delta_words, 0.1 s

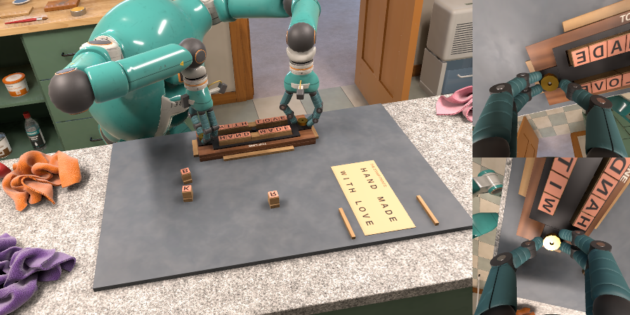R -148 688 1042, 0 100 0, 56 0 -83, 24, tips 0 -21 145, 12 20 146, -12 20 146. L 120 688 1082, 0 100 -1, -98 0 20, 26, tips 0 22 145, 12 -23 147, -12 -21 147. Base. Camera 1605, -5 60 80, 100 9 0

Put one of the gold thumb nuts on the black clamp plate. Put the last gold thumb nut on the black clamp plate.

R left 1 near 1 ccw 28 close 1t500501500i500500500m500500500 L left 1 near 1 ccw 30 open 1t500500500i500500500m500500500 B500500500
